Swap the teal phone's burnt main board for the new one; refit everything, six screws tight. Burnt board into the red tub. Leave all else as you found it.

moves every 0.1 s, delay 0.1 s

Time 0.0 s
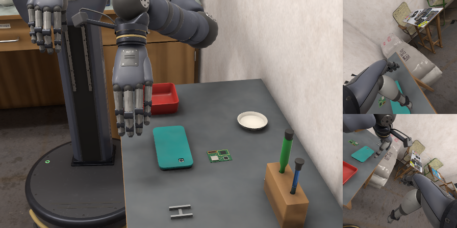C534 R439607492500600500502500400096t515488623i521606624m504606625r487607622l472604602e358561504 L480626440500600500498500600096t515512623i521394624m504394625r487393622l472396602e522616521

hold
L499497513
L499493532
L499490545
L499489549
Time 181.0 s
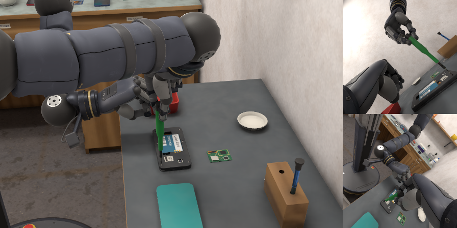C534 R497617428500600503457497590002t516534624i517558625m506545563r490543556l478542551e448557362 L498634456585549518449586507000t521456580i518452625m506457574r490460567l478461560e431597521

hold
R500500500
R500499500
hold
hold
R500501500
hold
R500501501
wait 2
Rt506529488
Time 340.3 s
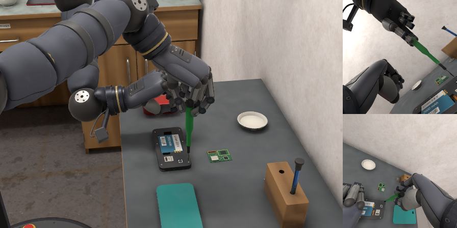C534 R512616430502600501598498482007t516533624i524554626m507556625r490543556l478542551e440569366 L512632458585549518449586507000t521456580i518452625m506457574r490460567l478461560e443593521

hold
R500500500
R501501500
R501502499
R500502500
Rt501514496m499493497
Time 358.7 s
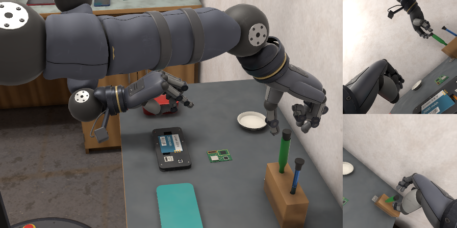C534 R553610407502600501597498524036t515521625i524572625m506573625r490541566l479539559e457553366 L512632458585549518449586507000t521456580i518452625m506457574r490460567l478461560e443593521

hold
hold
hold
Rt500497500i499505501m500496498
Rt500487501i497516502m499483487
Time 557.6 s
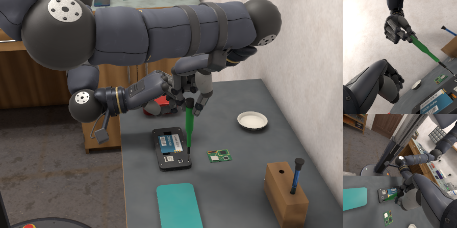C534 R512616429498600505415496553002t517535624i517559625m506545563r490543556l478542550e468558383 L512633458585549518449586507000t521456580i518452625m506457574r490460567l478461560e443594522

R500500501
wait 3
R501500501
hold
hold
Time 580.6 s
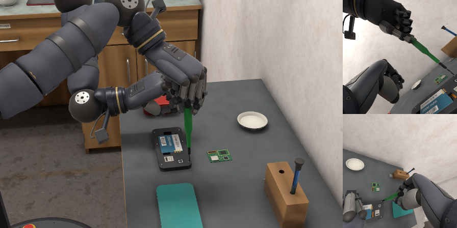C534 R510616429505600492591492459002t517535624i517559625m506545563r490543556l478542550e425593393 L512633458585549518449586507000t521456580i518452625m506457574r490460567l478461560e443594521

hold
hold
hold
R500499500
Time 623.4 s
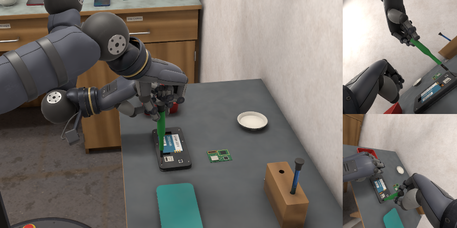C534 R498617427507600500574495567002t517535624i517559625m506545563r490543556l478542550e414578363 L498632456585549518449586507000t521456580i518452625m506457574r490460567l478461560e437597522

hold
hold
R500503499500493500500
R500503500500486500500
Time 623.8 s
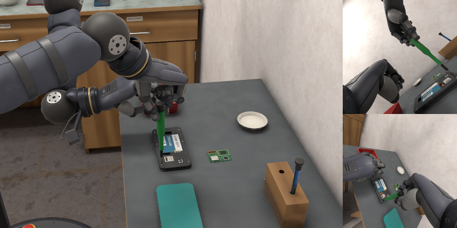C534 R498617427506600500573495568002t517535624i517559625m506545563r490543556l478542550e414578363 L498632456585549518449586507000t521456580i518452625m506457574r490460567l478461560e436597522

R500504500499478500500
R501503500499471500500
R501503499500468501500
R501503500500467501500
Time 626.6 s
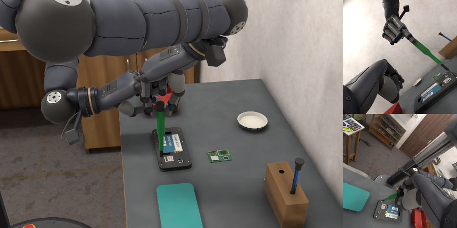C534 R498617428496600504400496503002t517535624i517559625m506545563r490543556l478542550e468553379 L498632456585549518449586507000t521456580i518452625m506457574r490460567l478461560e436596522

R500503500500499500500
hold
hold
R500502499e502497499
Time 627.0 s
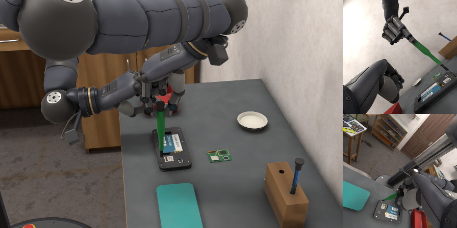C534 R498617428496600504400496502002t517535624i517559625m506545563r490543556l478542550e468553380 L498632456585549518449586507000t521456580i518452625m506457574r490460567l478461560e436596522

R500500499e503494498
R500498500e503492498
R500497500500502500500e501493497
R499497499500511500500e496497492
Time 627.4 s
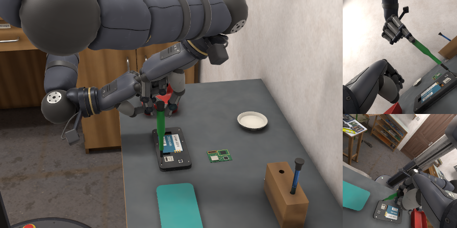C534 R498616428496600504400496503002t517535624i517559625m506545563r490543556l478542550e469550379 L498632456585549518449586507000t521456580i518452625m506457574r490460567l478461560e437596522

R499498499500523500500
R499499499501537500500
R499500499501548500500
R500500498500553500500
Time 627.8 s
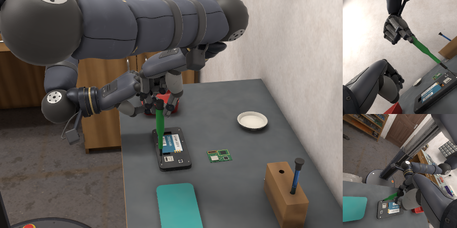C534 R498616428499600506414496551002t517535624i517559625m506545563r490543556l478542550e462552370 L498632456585549518449586507000t521456580i518452625m506457574r490460567l478461560e436596522

R500500499500553500500
R500500500500553499500
R500499500500553499500
R500499500501551499500
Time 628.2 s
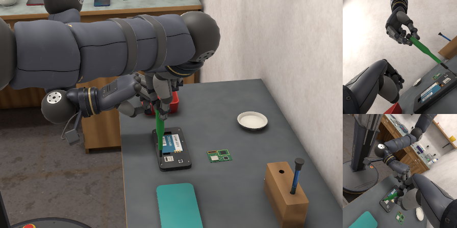C534 R498616427502600504466497594002t517535624i517559625m506545563r490543556l478542550e450553359 L498632456585549518449586507000t521456580i518452625m506457574r490460567l478461560e436596522

R499500500501549499500e469490477
R499500500500545500500
R499499501500542500500e476502490
R499500502501540499500e471520498
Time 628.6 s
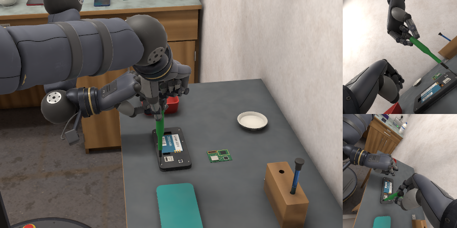C534 R498616427505600501534497594002t517535624i517559625m506545563r490543556l478542550e436549350 L498632456585549518449586507000t521456580i518452625m506457574r490460567l478461560e436596522

R499500502501541499500e467536507
R499500501500544500500e467548518
R500500499499548500500
R500500499499552500500e481550536
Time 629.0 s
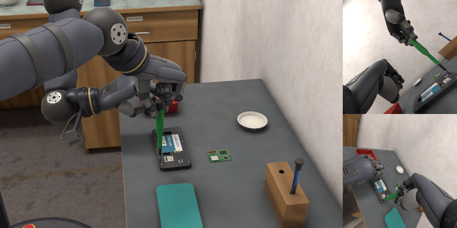C534 R497616427505600499583496556002t517535624i517559625m506545563r490543556l478542550e424563352 L498632456585549518449586507000t521456580i518452625m506457574r490460567l478461560e436596522

R501499500499554499500
R500500501499555500500
R499500501499548500500
R499500501499537500500
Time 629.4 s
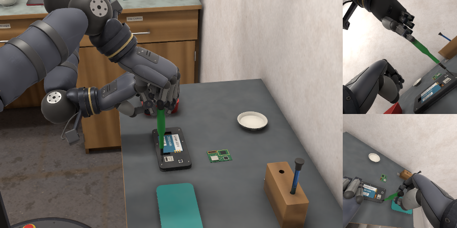C534 R498616427503600496598496482002t517535624i517559625m506545563r490543556l478542550e419583371 L498632456585549518449586507000t521456580i518452625m506457574r490460567l478461560e436596522

R499501501499522501500e508513526
R499502500499509501500
hold
hold
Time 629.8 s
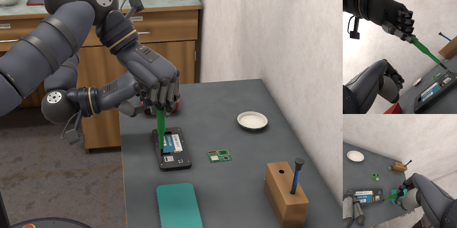C534 R497616427502600494590496456002t517535624i517559625m506545563r490543556l478542550e421590383 L498632456585549518449586507000t521456580i518452625m506457574r490460567l478461560e436596522

hold
hold
R500501501
hold
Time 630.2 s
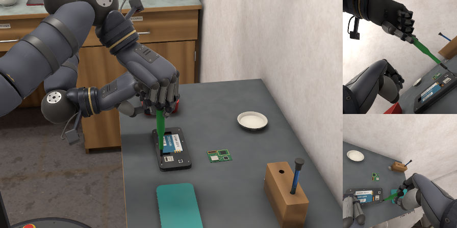C534 R497616427502600494590496456002t517535624i517559625m506545563r490543556l478542550e421590383 L498632456585549518449586507000t521456580i518452625m506457574r490460567l478461560e436596522

hold
R499501500
R499502501
hold
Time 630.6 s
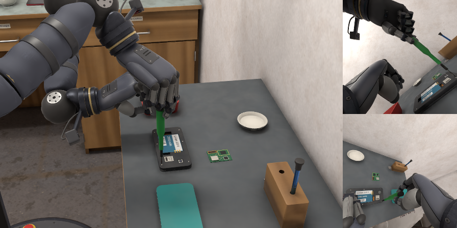C534 R497617427502600494590496456002t517535624i517559625m506545563r490543556l478542550e421590383 L498632456585549518449586507000t521456580i518452625m506457574r490460567l478461560e436596522

R500501500
R500502500
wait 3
R500501500
R500500500
R500499500
R500498500
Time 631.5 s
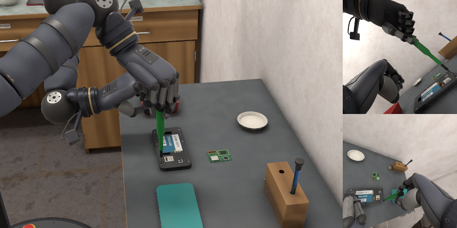C534 R497617427502600494590496456002t517535624i517559625m506545563r490543556l478542550e421590383 L498632456585549518449586507000t521456580i518452625m506457574r490460567l478461560e436596522

hold
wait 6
R500500500
R500501500
R500502500
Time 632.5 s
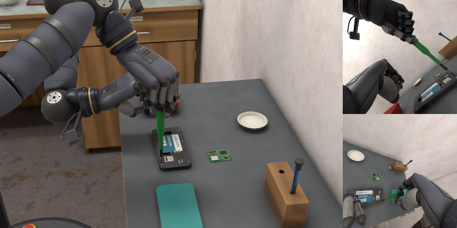C534 R497616427502600494590496456002t517535624i517559625m506545563r490543556l478542550e421590383 L498632456585549518449586507000t521456580i518452625m506457574r490460567l478461560e436596522

R500502500
R500502500
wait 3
R500503500
hold
R499503500500499501500
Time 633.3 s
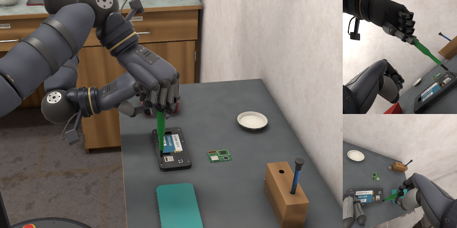C534 R497617427502600494590496456002t517535624i517559625m506545563r490543556l478542550e421590383 L498632456585549518449586507000t521456580i518452625m506457574r490460567l478461560e436596522

R499503500500493501500
R499503499500485500500
R499503498500476500500
R499503498500469500500
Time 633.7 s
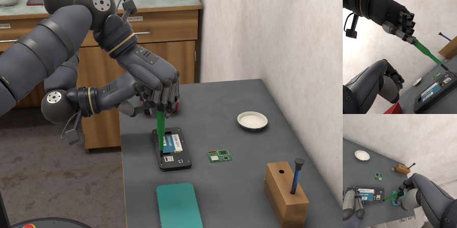C534 R497617427503600495597496476002t517535624i517559625m506545563r490543556l478542550e419587376 L498632456585549518449586507000t521456580i518452625m506457574r490460567l478461560e436596522

R500503499500465501500
R500503499500465501500e501468462
R500503499500471500500
R500503499501480500500
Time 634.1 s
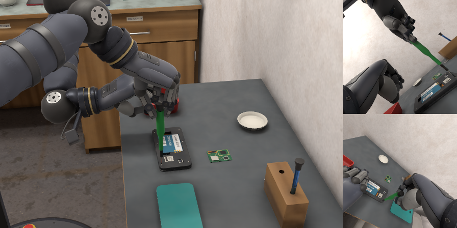C534 R497617427505600496598496519002t517535624i517559625m506545563r490543556l478542550e419578364 L498632456585549518449586507000t521456580i518452625m506457574r490460567l478461560e436596522

R500503500501489501500
hold
R499503499500499500500
hold
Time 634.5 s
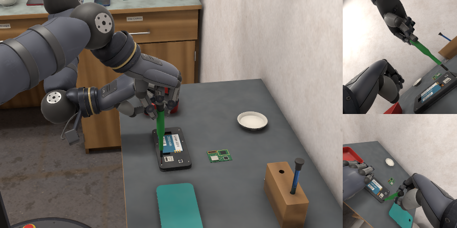C534 R498617427506600497595495532002t517535624i517559625m506545563r490543556l478542550e419572359 L498632456585549518449586507000t521456580i518452625m506457574r490460567l478461560e436596522

hold
R500503500500493501500
R500503500500484501500
R501503499500475501500
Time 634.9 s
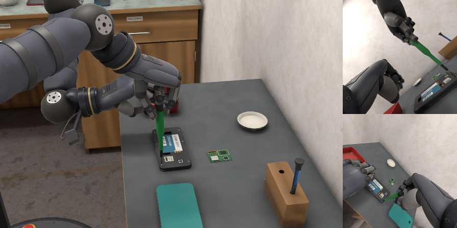C534 R497617427506600498592496539002t517535624i517559625m506545563r490543556l478542550e419571358 L498632456585549518449586507000t521456580i518452625m506457574r490460567l478461560e436596522

R500503499500468501500
R500503498500465500500
R501503498500466500500
R501503499500472500500
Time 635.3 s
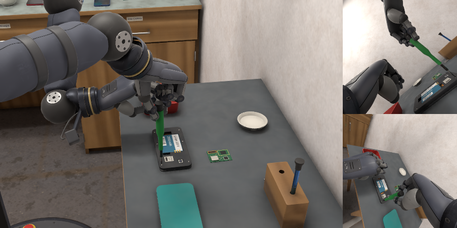C534 R498617427506600500560496580002t517535624i517559625m506545563r490543556l478542550e426559351 L498632456585549518449586507000t521456580i518452625m506457574r490460567l478461560e436596522

R501503500500480500500
R500503500500489501500
hold
hold
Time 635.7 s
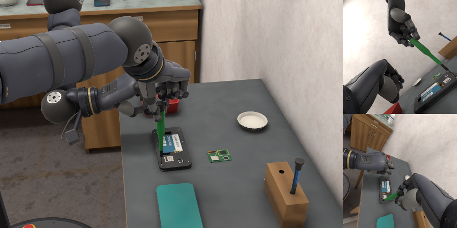C534 R498617427506600502544496590002t517535624i517559625m506545563r490543556l478542550e429557351 L498632456585549518449586507000t521456580i518452625m506457574r490460567l478461560e436596522

hold
R500503499500492500500
R500503499500484500500
R501503500500475500500
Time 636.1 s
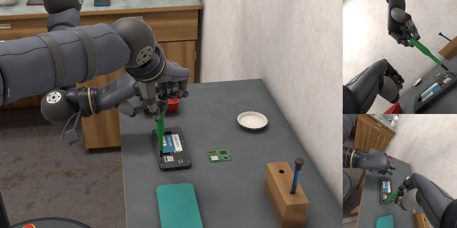C534 R498617427506600502537496593002t517535624i517559625m506545563r490543556l478542550e430557351 L498632456585549518449586507000t521456580i518452625m506457574r490460567l478461560e436596522

R500503500500468500500
R500503500500465501500
R500503501500465501500
R500503501500471500500
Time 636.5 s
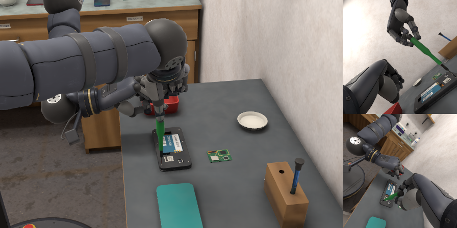C534 R498617427504600505487496599002t517535624i517559625m506545563r490543556l478542550e440558356 L498632456585549518449586507000t521456580i518452625m506457574r490460567l478461560e436596522

R500503500500479500500
R500502500499489501500
R500503500499496501500
hold
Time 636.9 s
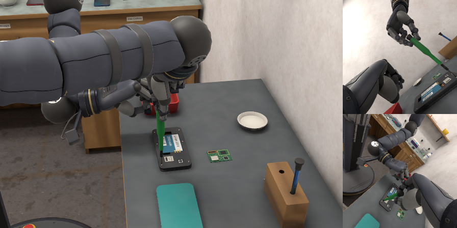C534 R498617428503600505468496595002t517535624i517559625m506545563r490543556l478542550e444559359 L498632456585549518449586507000t521456580i518452625m506457574r490460567l478461560e436596522

hold
R499503499500493500500
R500503499500484500500
R500503500500475500500
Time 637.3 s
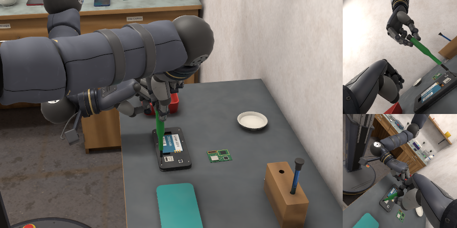C534 R498617427503600506461496592002t517535624i517559625m506545563r490543556l478542550e445559360 L498632456585549518449586507000t521456580i518452625m506457574r490460567l478461560e436596522

R500503501500468500500
R500503501499465500500
R500503501499465500500
R500503500499471501500e521495519
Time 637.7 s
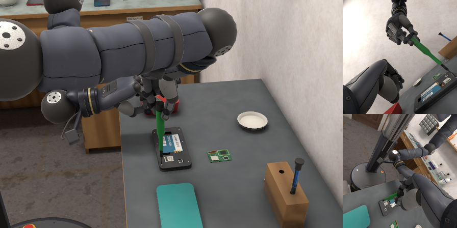C534 R498617428501600506425496565002t517535624i517559625m506545563r490543556l478542550e454559367 L498632456585549518449586507000t521456580i518452625m506457574r490460567l478461560e436596522

R500503499500479501500
R500503499500489500500
hold
hold
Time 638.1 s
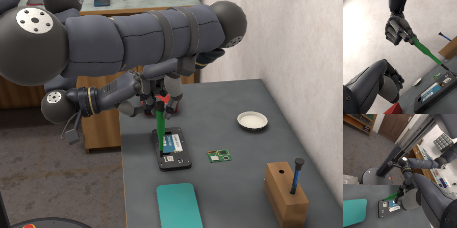C534 R498617428499600506411496544002t517535624i517559625m506545563r490543556l478542550e460558373 L498632456585549518449586507000t521456580i518452625m506457574r490460567l478461560e436596522

R499502499
R500500500
R500499500
R500499500
hold
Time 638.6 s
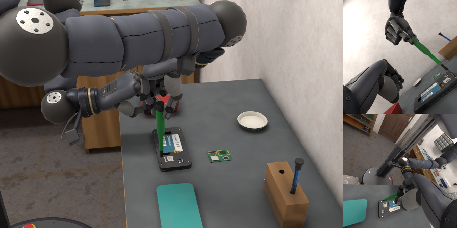C534 R498617428499600506410496544002t517535624i517559625m506545563r490543556l478542550e460558373 L498632456585549518449586507000t521456580i518452625m506457574r490460567l478461560e436596522

R499499500
hold
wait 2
R500501500
hold
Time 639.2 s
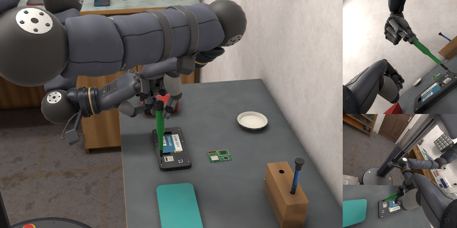C534 R498616428499600506410496544002t517535624i517559625m506545563r490543556l478542550e460558373 L498632456585549518449586507000t521456580i518452625m506457574r490460567l478461560e436596522

hold
hold
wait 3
R498500500
R496500500
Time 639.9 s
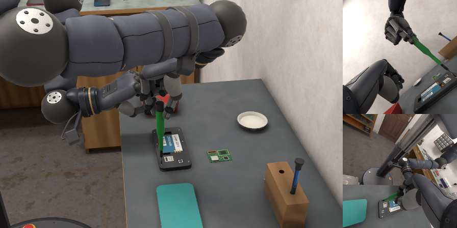C534 R498617428499600506410496544002t517535624i517559625m506545563r490543556l478542550e460558373 L498632456585549518449586507000t521456580i518452625m506457574r490460567l478461560e436596522

R493500499
R492500498
R495500499
hold
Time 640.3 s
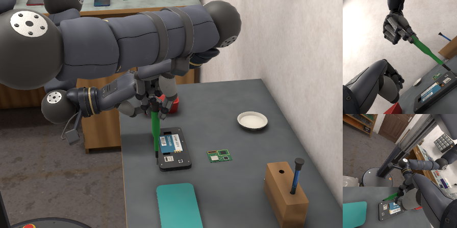C534 R495617428499600506410496544002t517535624i517559625m506545563r490543556l478542550e459558371 L498632456585549518449586507000t521456580i518452625m506457574r490460567l478461560e436596522

hold
hold
hold
R500497500500517500500 L498500511
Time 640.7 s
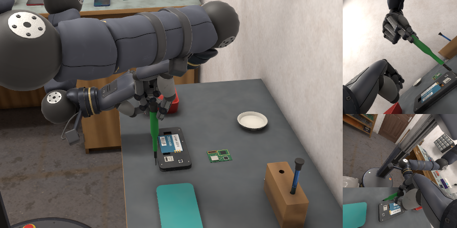C534 R495617427499600506410496544002t517535624i517559625m506545563r490543556l478542550e458558371 L498632456585549518449586507000t521456580i518452625m506457574r490460567l478461560e436596522

R500495500500534500500 L496500523
R499494500500542501500 L495500529
R499493501500543500500e470497472 L495499528
R499495505500543500500e470496474 L496500528
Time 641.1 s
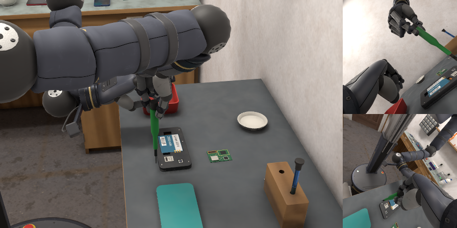C534 R495615428500600506435496576002t517535624i517559625m506545563r490543556l478542550e451559364 L497632464585549518449586507000t521456580i518452625m506457574r490460567l478461560e436597530

R500497509500542500500 L496500526
R500499512500542500500 L498500516
R500499513500542499500
R499500512500541499500 L500500500
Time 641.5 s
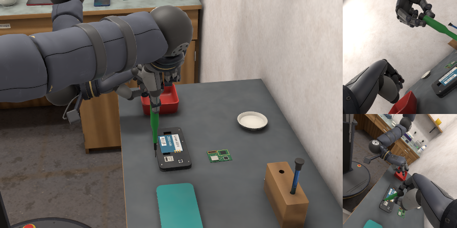C534 R495614431504600503500497600002t517535624i517559625m506545563r490543556l478542550e437557354 L496632474585549518449586507000t521456580i518452625m506457574r490460567l478461560e435597541

R498500512501541500500e480508496
R498500513501541500500e479521505
R499500514500542500500e481531514
R500500513500543500500
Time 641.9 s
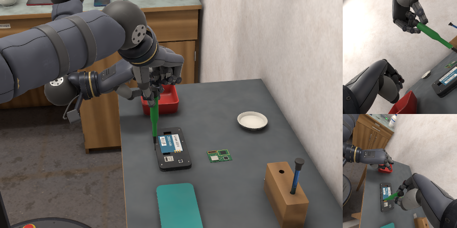C534 R495614436505600501550496586002t517535624i517559625m506545563r490543556l478542550e430561354 L496632474585549518449586507000t521456580i518452625m506457574r490460567l478461560e435597540

R501500513500543499500
R501500513499543500500
R500500513499543500500
R499502511499543500500
